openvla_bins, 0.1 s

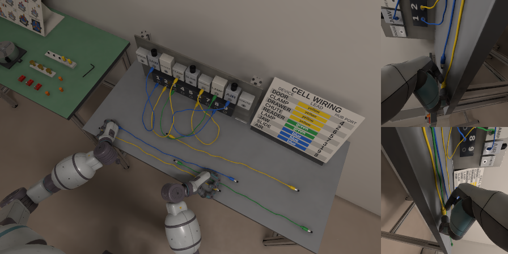R 127 303 1256, 72 54 42, 45 -84 30, 6, tips 24 39 133, 27 77 136, 9 55 92. L -472 13 1399, -68 -10 73, -45 84 -31, 6, tips 23 -40 133, 26 -77 135, 9 -55 93. Base. Camera 1279, 0 -42 -91

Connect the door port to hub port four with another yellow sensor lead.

128 128 130 128 128 128 13 128 128 128 128 128 128 128 128 128 128 128 128 128 128 128 14 128 128 128 128 128 128 128 128 128 128 128 128
